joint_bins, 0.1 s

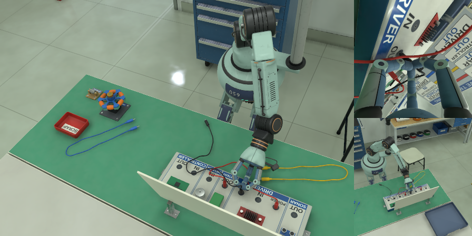R joints -30 35 109 49 -42 -32, 593 230 86, 86 -4 -50, 51 5 86, 0, tips 0 -9 132, 8 0 136, -8 0 136. Torso joints 213. Base. Camera 1199 421 1191, -54 -38 -75, -48 87 -9

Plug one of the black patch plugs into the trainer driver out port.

127 127 129 130 128 127 43 128 128 128 128 128 128 128 128 128 128 128 128 128
